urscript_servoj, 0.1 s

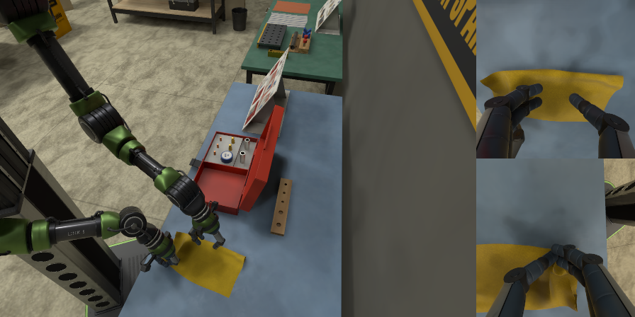R joints -4 -33 106 -37 -47 -117, 278 -256 20, 0 0 -100, -77 64 0, 0, tips 0 -5 145, 12 2 145, -12 7 146. L joints -54 21 59 -6 -39 -163, 419 -248 62, -5 -8 -100, 75 -67 1, 40, tips 0 29 145, 12 -28 147, -12 -28 147. Torso joints 835. Base. Camera 393 -686 947, 20 65 -74, 95 -30 0
servoj([-0.0760, -0.5791, 1.8445, -0.6480, -0.8289, -2.0338]) # right
rq_move(255) # right
set_thumb([0.000, -0.005, 0.145]) # right
set_index([0.012, 0.002, 0.145]) # right
set_middle([-0.012, 0.007, 0.146]) # right
servoj([-0.9357, 0.3679, 1.0274, -0.1009, -0.6802, -2.8452]) # left
rq_move(174) # left
set_thumb([0.000, 0.029, 0.145]) # left
set_index([0.012, -0.028, 0.147]) # left
set_middle([-0.012, -0.028, 0.147]) # left
set_torso([0.835])
set_base([0.000, 0.000, 0.0000])

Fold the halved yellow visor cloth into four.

servoj([-0.0753, -0.5785, 1.8437, -0.6468, -0.8289, -2.0354]) # right
rq_move(210) # right
set_thumb([0.000, -0.022, 0.145]) # right
set_index([0.012, 0.019, 0.146]) # right
set_middle([-0.012, 0.020, 0.146]) # right
set_index([0.012, -0.028, 0.146]) # left
set_middle([-0.012, -0.028, 0.146]) # left
set_base([0.000, 0.000, 0.0002])
